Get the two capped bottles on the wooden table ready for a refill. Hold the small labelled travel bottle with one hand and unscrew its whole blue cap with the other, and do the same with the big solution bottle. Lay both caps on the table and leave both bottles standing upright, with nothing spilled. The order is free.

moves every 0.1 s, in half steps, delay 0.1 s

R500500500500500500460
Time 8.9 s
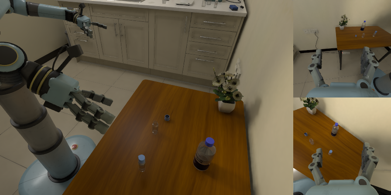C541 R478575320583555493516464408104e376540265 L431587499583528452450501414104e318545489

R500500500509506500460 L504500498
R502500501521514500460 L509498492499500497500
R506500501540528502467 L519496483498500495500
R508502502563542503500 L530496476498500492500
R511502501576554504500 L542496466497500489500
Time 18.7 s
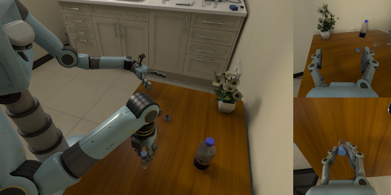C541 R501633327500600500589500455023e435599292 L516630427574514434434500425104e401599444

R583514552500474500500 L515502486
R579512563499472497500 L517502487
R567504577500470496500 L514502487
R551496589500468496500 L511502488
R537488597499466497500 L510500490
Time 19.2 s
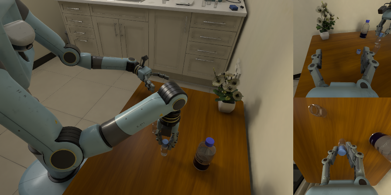C541 R520635343499600501597501478023e449599319 L520631424574514434434500425104e405596444

R526482600499464497500 L508500493502502501500
R516478601501464498500 L505502496
R507476601501464498500 L503500495500500500500
R505474601501464498500 L502500497
R503472600501464498500
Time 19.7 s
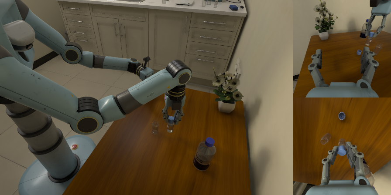C541 R526631366500600500600500507023e454595339 L522631422574514434433500426104e407594444

R503472600500466500500
R500474601500468500500
R500472601501468498500
R501472599501468498500
R498474600501470498500
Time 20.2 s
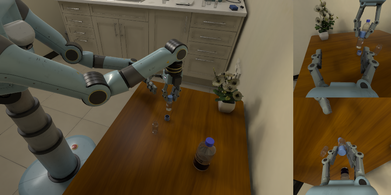C541 R526624393499600500593501538023e456585360 L522631422574514434433500425104e408594444

R489478600503474499500
R479482594503478499500
R471488580501482498500
R470494561501488498500
R477498540
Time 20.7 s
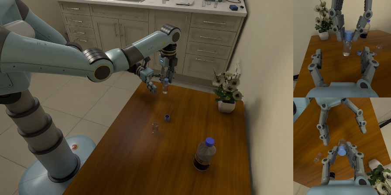C541 R523619418500600500582500558023e457572375 L522631422574514434433500425104e408594444

R487498523502500501500
hold
hold
hold
R498500499
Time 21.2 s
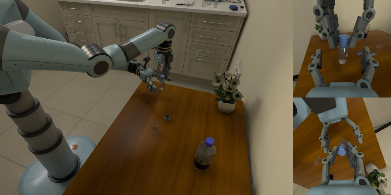C541 R520619424500600500580500559023e455570378 L522631422574514434433500425104e408594444

L498498499500500500460
L496500500500500500460
L494500499500500500460
L496500500500500500460
L498498499500500500460
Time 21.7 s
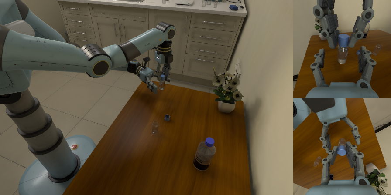C541 R520619424500600500580500559023e455571378 L521632422574514434433500425087e407595443

L500498500500500500460
L500498500500500500460
L500498500500500500460
L500498500500500500471
hold
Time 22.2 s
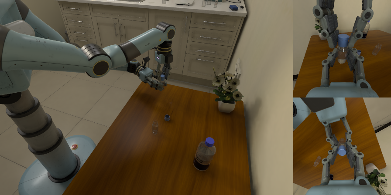C541 R520619424500600500580500559023e455571378 L521632422574514434433500425023e407595443

hold
hold
R500498500500476500500
R500498500500448500500
R500498500500420500500
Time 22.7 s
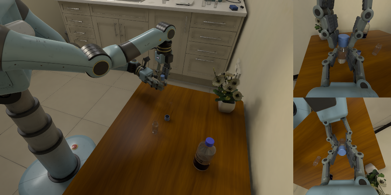C541 R520619424500600500577500564023e455571378 L521631422574514434434500425023e407595443

R500498500500400500500
R500498500501390498500
R500498500501388498500
R500498500501390498500
R499498502501390498500
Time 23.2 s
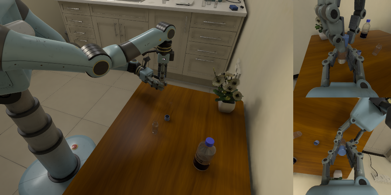C541 R520619424500600500490500599023e455571378 L522631422574514434434499425022e407595443

R499498502502390501500
R499498502502390501500
R501498503503390499500
R498498503503390499500
R498498503503390499500
